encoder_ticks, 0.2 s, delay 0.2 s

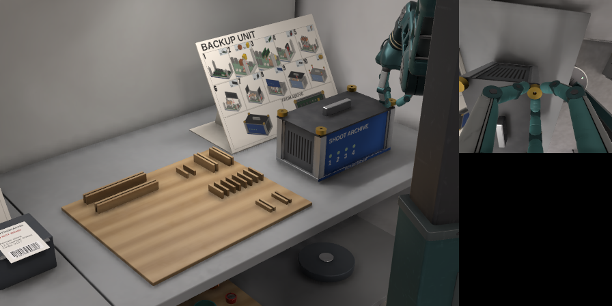R joints 21 21 84 17 -69 155, 540 -142 144, -1 1 -100, -100 -6 1, 22, tips 0 -21 151, 16 9 151, -16 9 151. Torso joints 812. Base. Camera -926 557 816, 87 -17 -46, -19 -98 -1
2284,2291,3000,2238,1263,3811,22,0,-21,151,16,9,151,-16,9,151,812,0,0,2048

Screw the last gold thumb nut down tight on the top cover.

2322,2341,2916,2431,1131,3438,25,0,-23,151,18,10,152,-17,10,152,812,0,0,2048
